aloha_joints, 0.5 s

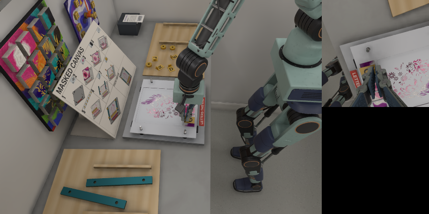R joints -21 36 13 109 -20 38 -41, 444 224 83, 5 -7 -100, 100 -2 5, 3. Torso joints 426. Base. Camera 435 742 799, 12 -61 -78, -99 -11 -6
[-0.369, 0.628, 0.221, 1.895, -0.352, 0.660, -0.722, 0.02, 0.426, 0.000, 0.000, 0.000]

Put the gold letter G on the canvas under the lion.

[-0.378, 0.642, 0.213, 1.897, -0.359, 0.637, -0.707, 0.00, 0.426, 0.000, 0.000, 0.000]
